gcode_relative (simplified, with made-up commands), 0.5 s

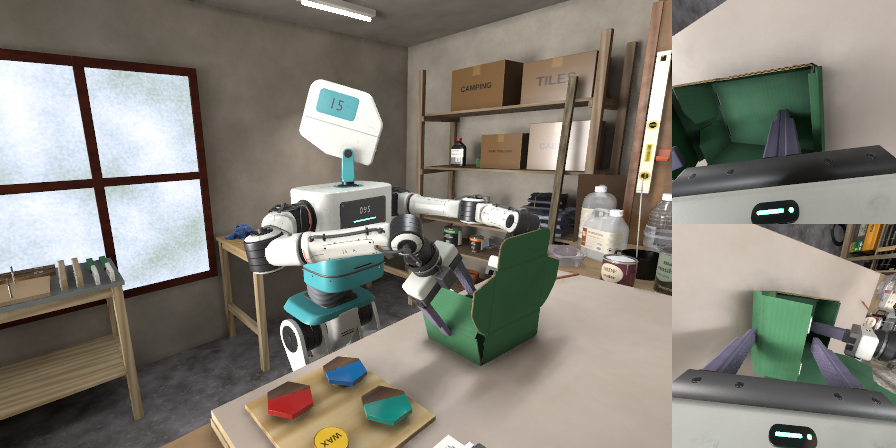R 561 -116 133, 8 62 -78, 10 77 63, 99. L 577 26 52, -4 -34 -94, 11 93 -34, 0. Base. Camera 956 -791 502, -75 62 -22, 64 77 -3

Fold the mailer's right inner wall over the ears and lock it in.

T1 G91 G1 X0.8 Y7.2 Z4.2 A3.6 B-0.5 C0.0 S98.5
